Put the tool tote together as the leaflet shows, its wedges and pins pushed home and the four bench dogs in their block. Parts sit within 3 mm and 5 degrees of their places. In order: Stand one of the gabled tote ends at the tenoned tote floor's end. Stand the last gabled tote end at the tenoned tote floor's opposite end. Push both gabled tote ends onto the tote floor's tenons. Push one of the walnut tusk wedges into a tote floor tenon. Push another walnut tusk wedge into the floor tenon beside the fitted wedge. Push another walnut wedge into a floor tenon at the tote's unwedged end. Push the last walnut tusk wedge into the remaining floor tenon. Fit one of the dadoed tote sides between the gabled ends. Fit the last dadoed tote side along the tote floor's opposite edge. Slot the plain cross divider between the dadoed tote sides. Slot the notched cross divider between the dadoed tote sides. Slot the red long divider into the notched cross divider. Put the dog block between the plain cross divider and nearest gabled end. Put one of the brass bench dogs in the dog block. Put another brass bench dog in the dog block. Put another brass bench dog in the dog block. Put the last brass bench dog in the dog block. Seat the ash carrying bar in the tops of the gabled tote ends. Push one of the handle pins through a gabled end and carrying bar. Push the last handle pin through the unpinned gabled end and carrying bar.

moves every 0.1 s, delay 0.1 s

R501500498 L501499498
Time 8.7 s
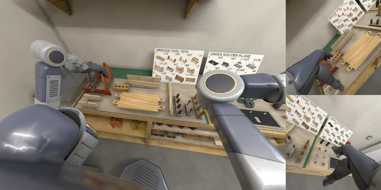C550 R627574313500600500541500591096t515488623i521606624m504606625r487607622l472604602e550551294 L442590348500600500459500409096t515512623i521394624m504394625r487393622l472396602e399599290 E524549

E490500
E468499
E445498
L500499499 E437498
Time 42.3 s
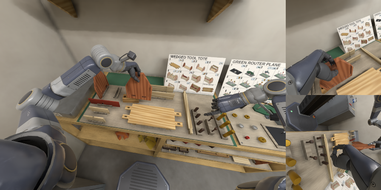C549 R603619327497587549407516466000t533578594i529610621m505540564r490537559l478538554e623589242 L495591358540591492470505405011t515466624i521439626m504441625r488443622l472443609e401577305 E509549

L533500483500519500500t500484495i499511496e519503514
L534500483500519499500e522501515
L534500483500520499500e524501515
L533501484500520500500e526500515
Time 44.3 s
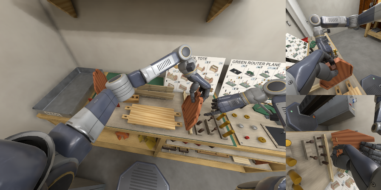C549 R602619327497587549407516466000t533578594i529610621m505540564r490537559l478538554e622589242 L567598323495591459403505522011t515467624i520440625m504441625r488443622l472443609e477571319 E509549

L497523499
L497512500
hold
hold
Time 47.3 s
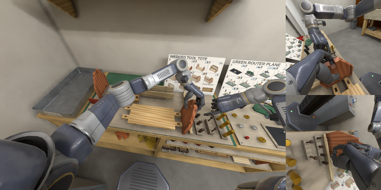C549 R602619327497587549407516466000t533578594i529610621m505540564r490537559l478538554e623589242 L566611323494591459403505525038t515480625i521426625m504427625r488428622l472428610e477578318 E509549

hold
L499497499
L499486499
L499473498
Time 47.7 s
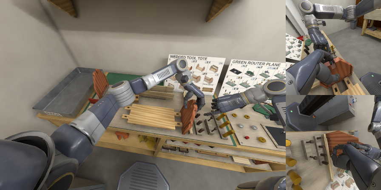C549 R602619327497587549407516466000t533578594i529610621m505540564r490537559l478538554e623589242 L566611323494591459403505525040t515481625i521426625m504426625r488425622l473423610e477578318 E509549

L498460498e504477503
L496454499e503472503
L487463503502500500500
L476478507505500499500
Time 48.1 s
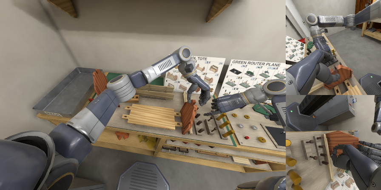C549 R602619327497587549407516466000t533578594i529610621m505540564r490537559l478538554e623590242 L566596323494591459403505525040t515481625i521426625m504426625r488425622l473423610e478569319 E509549

L462489512507500499500
L451495516509500499500
L447498518510500498500e453504509
L447499517510500498500e452504505
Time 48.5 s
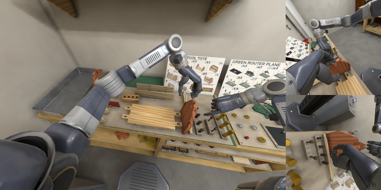C549 R602619327497587549407516466000t533578594i529610621m505540564r490537559l478538554e623589242 L551590329495595469403503526040t515481625i521426625m504426625r488425622l473423610e463569323 E509549

L448499517510500499500e455505501
L448499517510501499500e457504498
L448498517510501499500e457503495
L448499517510500498500e459504493
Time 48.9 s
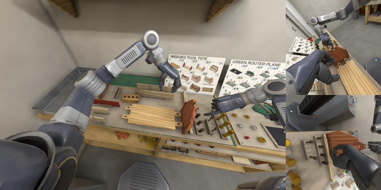C549 R603619327497587549407516466000t533578594i529610621m505540564r490537559l478538554e623589242 L528589337498599485404502526040t515481625i521426625m504426625r488425622l473423610e442571324 E509549

L448499518510500498500e461506490
L447499518510500499500e463505488
L448499517510500499500e464504486
L448499517510500499500e466506484
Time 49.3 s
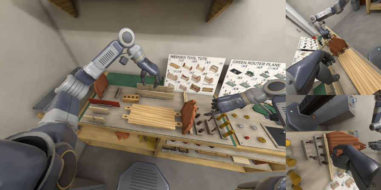C549 R603619327497587549407516466000t533578594i529610621m505540564r490537559l478538554e623589242 L506589346500600500404500526040t515481625i521426625m504426625r488425622l473423610e424573319 E509549

L448499517511500499500e469506483
L448499518511500499500e471506482
L448499518510500498500e474505482
L448499517510500498500e476504482
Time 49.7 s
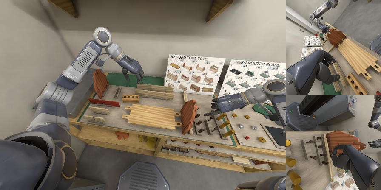C549 R603619327497587549407516466000t533578594i529610621m505540564r490537559l478538554e623590242 L483589355503599517403498526040t515481625i521426625m504426625r488425622l473423610e410576311 E509549

L448499517510500499500e479505482
L448500518510500499500e482505483
L449500518510500499500e484504484
L449500518510500499500e486503485
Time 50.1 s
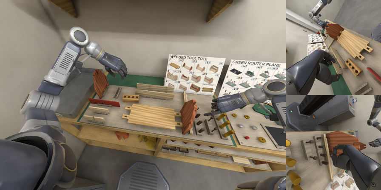C549 R603619327497587549407516466000t533578594i529610621m505540564r490537559l478538554e623590242 L461589363505595532403497526040t515481625i521426625m504426625r488425622l473423610e400579303 E509549

L451502521509500499500e490500489
L452504524507500499500e495497495
L454507527505500500500e500494502
L457510530503500500500e505489509
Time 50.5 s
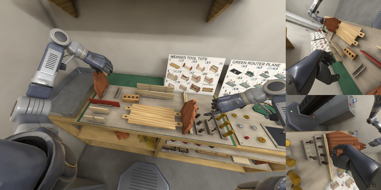C549 R603619327497587549407516466000t533578594i529610621m505540564r490537559l478538554e623590242 L439590374508590544403496525040t515481625i521426625m504426625r488425622l473423610e395579298 E509549

L461511532502500500500e510483516
L465511532e514477518
L472509525e517479519
L481505517e516481516
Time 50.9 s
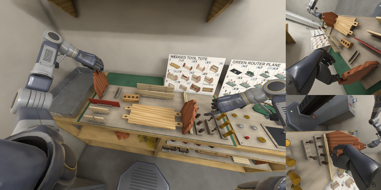C549 R603619327497587549407516466000t533578594i529610621m505540564r490537559l478538554e623589242 L421595387508588546403496525040t515481625i521426625m504426625r488425622l473423610e399572303 E509549

L491502508e510488509
Le505497504
hold
hold
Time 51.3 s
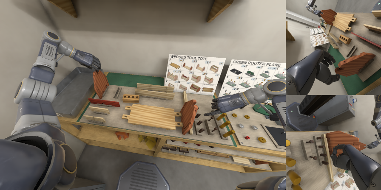C549 R603619327497587549407516466000t533578594i529610621m505540564r490537559l478538554e623589242 L416596392508588546403495525040t515481625i521426625m504426625r488425622l473423610e403567308 E509549

hold
hold
L501500498
L502499498
hold
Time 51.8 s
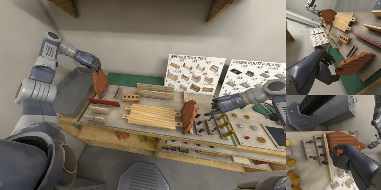C549 R603619327497587549407516466000t533578594i529610621m505540564r490537559l478538554e623589242 L416596392508588546403495525040t515481625i521426625m504426625r488425622l473423610e403568308 E509549

hold
hold
L500509498
L500519498
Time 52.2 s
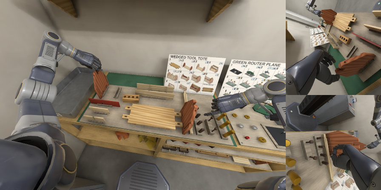C549 R603619327497587549407516466000t533578594i529610621m505540564r490537559l478538554e623589242 L416597392508588546403495525040t515481625i521426625m504426625r488425622l473423610e403568308 E509549

L500526499
L500527499
L500524498
L499518498
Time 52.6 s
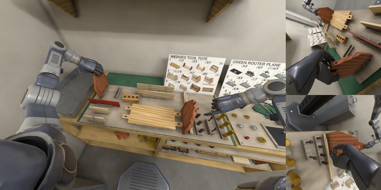C549 R603619327497587549407516466000t533578594i529610621m505540564r490537559l478538554e623589242 L416608392508588546403495525040t515481625i521426625m504426625r488425622l473423610e403574306 E509549

L500509499
hold
hold
Lt500494500i500504500m500504500r500505499l500502500
Lt500493500i500505500r500506499l500503500
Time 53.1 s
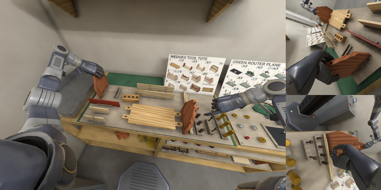C549 R603619327497587549407516466000t533578594i529610621m505540564r490537559l478538554e623589242 L416612392508588546403495525040t515481625i521426625m504426625r488425622l473423610e403577306 E509549

Lt500493500i500505500m500504500r500506500l500503500
Lt500494500i500505500m500504500r500505500l500503500
Lt500495500i500505500m500504500r500505500l500504500
Lt500495500i500505500m500504500r500505500
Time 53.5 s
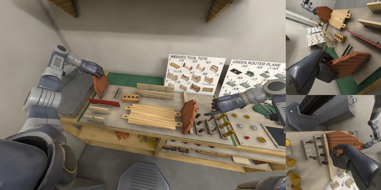C549 R603619327497587549407516466000t533578594i529610621m505540564r490537559l478538554e623589242 L416612392508588546403495525027t515473625i521431625m504431625r488432622l472426610e403577306 E509549

Lt500495500i500505500m500504500r500505500l500504500
Lt500495500i500505500m500504500r500505500l500505500
Lt500495499i500505500m500504500r500505500l500505500
Lt500499499i500503500m500504500r500505500l500506500
